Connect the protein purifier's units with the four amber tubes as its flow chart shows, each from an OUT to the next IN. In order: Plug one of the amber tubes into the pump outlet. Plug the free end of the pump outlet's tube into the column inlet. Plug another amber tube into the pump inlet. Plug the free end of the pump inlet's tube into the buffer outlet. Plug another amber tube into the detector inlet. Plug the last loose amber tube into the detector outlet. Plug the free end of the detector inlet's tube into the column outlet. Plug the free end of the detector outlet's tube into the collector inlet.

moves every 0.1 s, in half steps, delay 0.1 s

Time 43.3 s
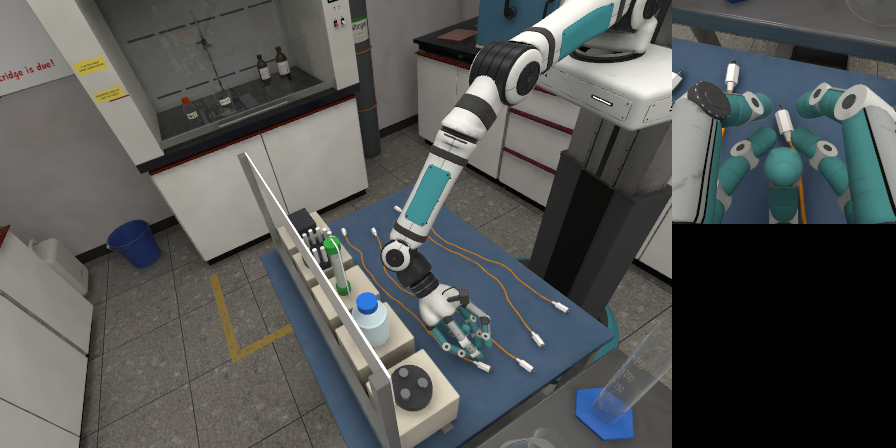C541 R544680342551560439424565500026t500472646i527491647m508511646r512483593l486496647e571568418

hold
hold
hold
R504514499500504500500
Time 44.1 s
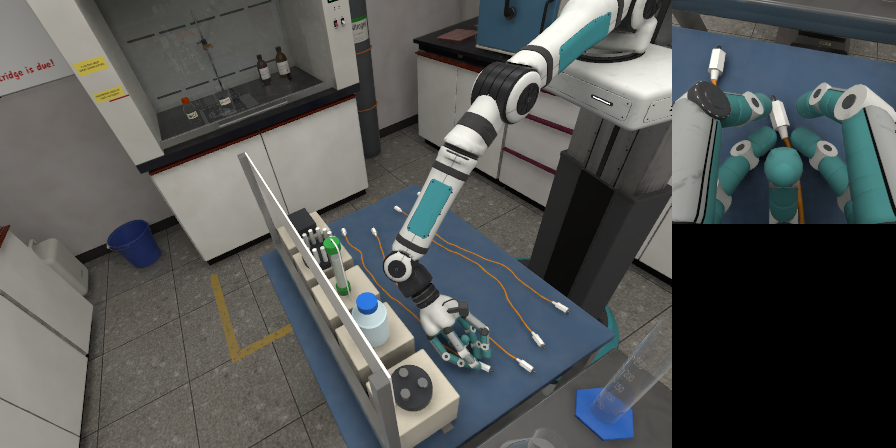C541 R544687340550560437424565502026t500472646i527491647m508511646r512483593l486496647e573576418

hold
R503498503
R503498503m501501501l499501499
Rm497497500l504503500
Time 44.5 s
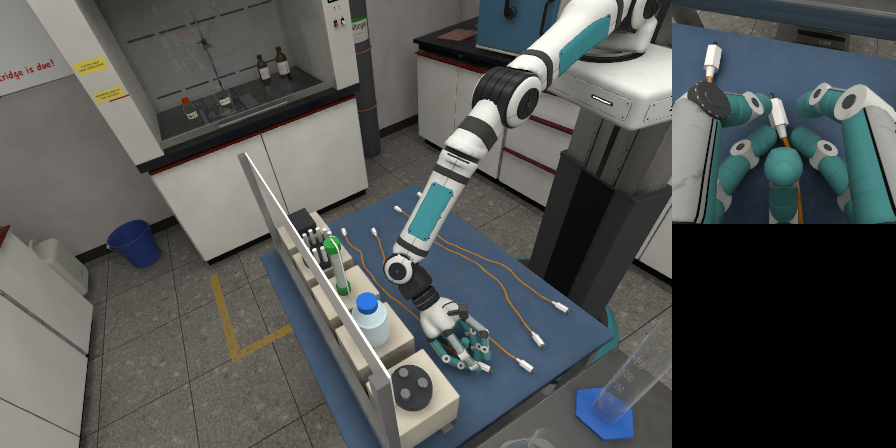C541 R544689340550560437424565502026t500472646i527491647m508511646r512483593l487495647e573578418

Rl504503500
Rl504503500
Rm497497499l503504499
Rm497497499l504504499
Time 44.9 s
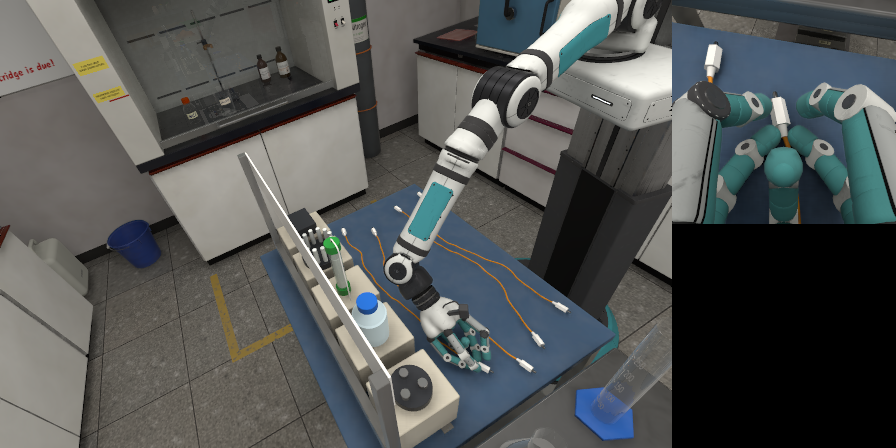C541 R544689340550560437424565502024t500472646i527491647m507509647r512483593l490497647e573578418

hold
Rm497497499l506504497
Rm496496499l508505495
Rm496495498l507505495
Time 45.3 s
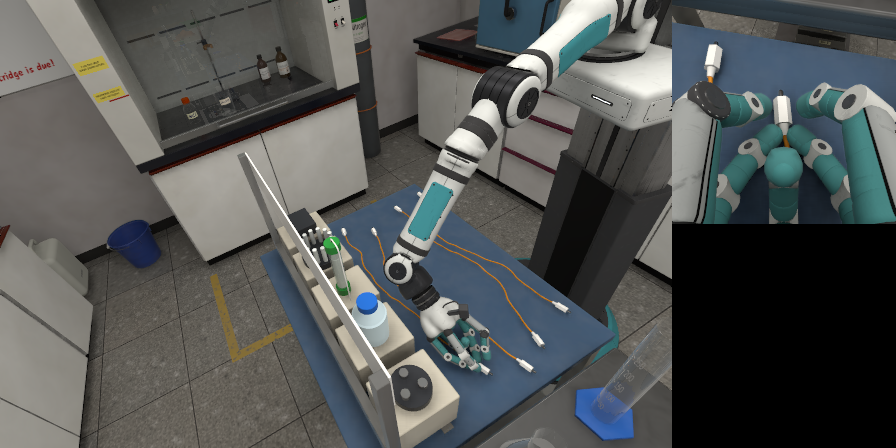C541 R544689340550560437424565502024t500472646i527491647m506508647r512483593l492497648e573578418

Rm494494496
Rm493494495
hold
hold
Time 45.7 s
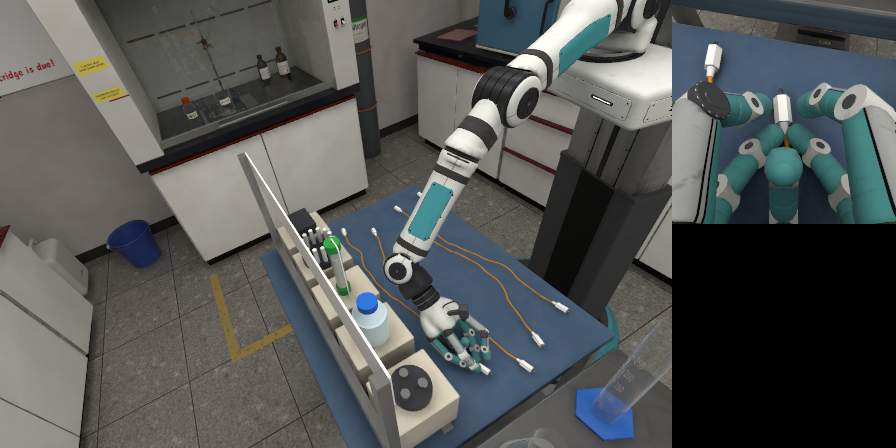C541 R544689340550560437424565502023t500472646i527491647m506507648r512483593l492497647e573578418

R503488503
R506476504
R506468504
R508468504
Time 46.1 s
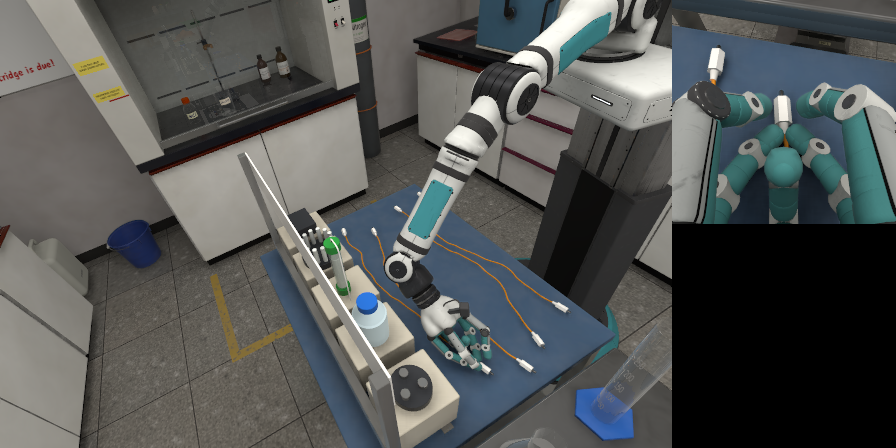C541 R544687341550560437424565502023t500472646i527491647m506507648r512483593l492498647e573575418

R506478504
hold
hold
hold
